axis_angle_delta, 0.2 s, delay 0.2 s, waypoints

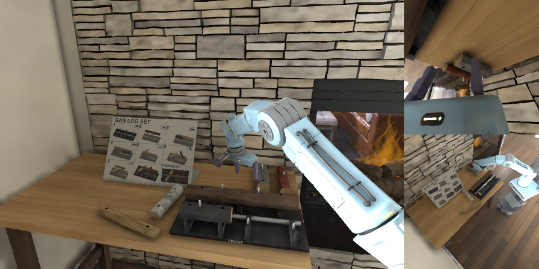R 608 -365 120, -4 -21 -98, 99 -16 0, 72. Base. Camera 189 520 615, 52 -78 -33, -84 -55 -2

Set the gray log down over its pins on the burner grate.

position: -0.3 -6.1 -1.4; rotation: 0.20 -0.02 0.98 17.5; gripper: 7.1
base: 0.0 0.0 0.0
